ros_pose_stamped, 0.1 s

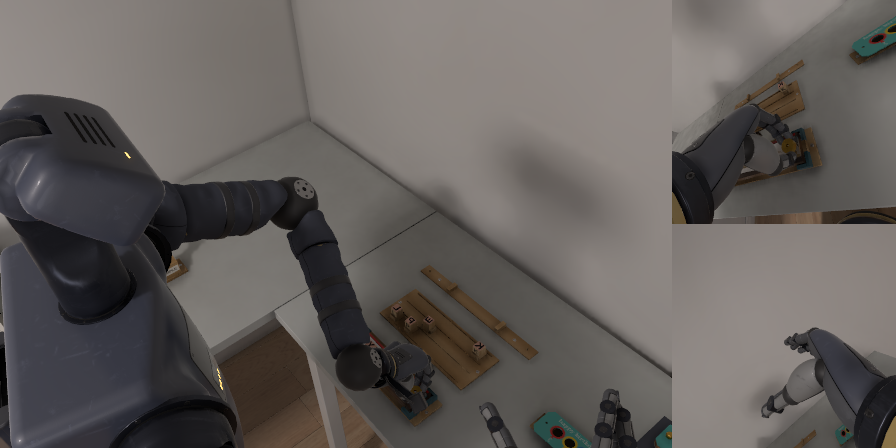R 418 -277 1305, 50 87 3, 85 -50 20, 96, tips 15 -12 123, 21 106 124, 4 106 125, -13 107 122, -28 104 102. L 441 54 865, 4 2 -100, -93 -38 -5, 18, tips 16 -29 124, 23 -63 125, 7 -61 126, -10 -41 63, -21 -39 57. Camera 145 -516 1878, 24 70 -67, 90 -42 -12
right_pose: {position: {x: 0.4180, y: -0.2771, z: 1.3050}, orientation: {x: -0.565, y: -0.405, z: -0.655, w: 0.296}}
right_gripper: {position: 0.0960}
right_thumb: {thumb_x: 0.0149, thumb_y: -0.0120, thumb_z: 0.1231}
right_index: {index_x: 0.0211, index_y: 0.1056, index_z: 0.1242}
right_middle: {middle_x: 0.0039, middle_y: 0.1063, middle_z: 0.1253}
right_ring: {ring_x: -0.0125, ring_y: 0.1067, ring_z: 0.1216}
right_little: {little_x: -0.0281, little_y: 0.1044, little_z: 0.1022}
left_pose: {position: {x: 0.4408, y: 0.0544, z: 0.8654}, orientation: {x: -0.829, y: 0.558, z: -0.014, w: 0.020}}
left_gripper: {position: 0.0180}
left_thumb: {thumb_x: 0.0158, thumb_y: -0.0291, thumb_z: 0.1243}
left_index: {index_x: 0.0235, index_y: -0.0627, index_z: 0.1254}
left_middle: {middle_x: 0.0066, middle_y: -0.0613, middle_z: 0.1259}
left_ring: {ring_x: -0.0098, ring_y: -0.0407, ring_z: 0.0631}
left_little: {little_x: -0.0209, little_y: -0.0394, little_z: 0.0571}

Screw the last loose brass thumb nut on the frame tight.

right_pose: {position: {x: 0.4177, y: -0.2768, z: 1.3051}, orientation: {x: -0.565, y: -0.405, z: -0.655, w: 0.296}}
left_pose: {position: {x: 0.4409, y: 0.0551, z: 0.8655}, orientation: {x: -0.727, y: 0.686, z: -0.017, w: 0.018}}
left_gripper: {position: 0.0029}
left_thumb: {thumb_x: 0.0154, thumb_y: -0.0367, thumb_z: 0.1225}
left_index: {index_x: 0.0232, index_y: -0.0591, index_z: 0.1245}
left_middle: {middle_x: 0.0064, middle_y: -0.0565, middle_z: 0.1241}
left_ring: {ring_x: -0.0098, ring_y: -0.0407, ring_z: 0.0612}
left_little: {little_x: -0.0203, little_y: -0.0398, little_z: 0.0556}
